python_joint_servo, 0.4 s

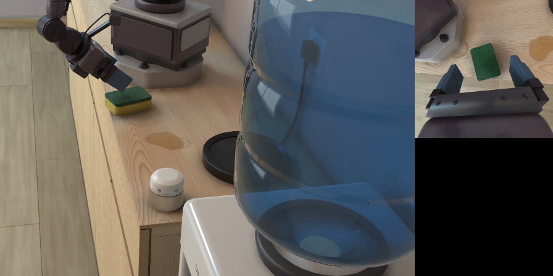R joints 4 49 0 113 24 65 9, 248 49 94, -63 42 -65, 55 83 0, 94. Camera 1245 806 688, -76 -39 -52, -50 86 8
arm.servo_j([0.071, 0.861, -0.006, 1.969, 0.425, 1.139, 0.158])
arm.gripper.move(0.094)

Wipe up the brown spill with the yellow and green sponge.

arm.servo_j([0.074, 0.879, -0.009, 1.960, 0.416, 1.148, 0.152])
arm.gripper.move(0.088)
